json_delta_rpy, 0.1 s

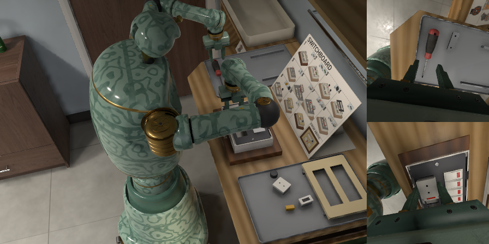R 388 34 110, 0 0 -100, 100 -4 0, 44. L 409 370 110, 0 0 -100, 100 -2 0, 44. Base. Camera 85 -1005 1242, 6 67 -74, 97 -21 -11

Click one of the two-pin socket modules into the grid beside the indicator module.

{"right": {"position": {"x": 0.2, "y": 0.1, "z": -1.8}, "grip": 0.31}}
